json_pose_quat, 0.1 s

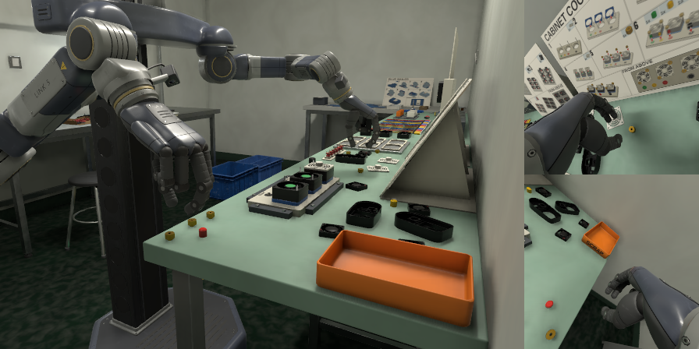R 450 -415 100, 0 0 -100, 100 0 0, 23, tips 15 28 124, 24 66 126, 6 66 125, -10 40 66, -22 39 59. L 543 254 86, -1 0 -100, -89 -45 1, 30, tips 15 -24 124, 24 -69 125, 6 -69 125, -10 -40 66, -21 -39 60. Base. Camera 775 -791 267, -45 85 -26, 88 47 0
{"right": {"position": [0.450, -0.415, 0.100], "rotation": [0.000, -0.707, -0.707, 0.002], "gripper": 0.023, "thumb": [0.015, 0.028, 0.124], "index": [0.024, 0.066, 0.126], "middle": [0.006, 0.066, 0.125], "ring": [-0.010, 0.040, 0.066], "little": [-0.022, 0.039, 0.059]}, "left": {"position": [0.543, 0.254, 0.086], "rotation": [0.003, 0.852, -0.524, -0.002], "gripper": 0.030, "thumb": [0.015, -0.024, 0.124], "index": [0.024, -0.069, 0.125], "middle": [0.006, -0.069, 0.125], "ring": [-0.010, -0.040, 0.066], "little": [-0.021, -0.039, 0.060]}, "base": [0.000, 0.000, 0.000]}

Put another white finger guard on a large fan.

{"right": {"index": [0.024, 0.066, 0.125], "little": [-0.021, 0.039, 0.060]}, "left": {"position": [0.558, 0.304, 0.083], "rotation": [-0.001, 0.855, -0.519, -0.002], "thumb": [0.015, -0.025, 0.124], "index": [0.024, -0.070, 0.125], "ring": [-0.010, -0.041, 0.066]}}
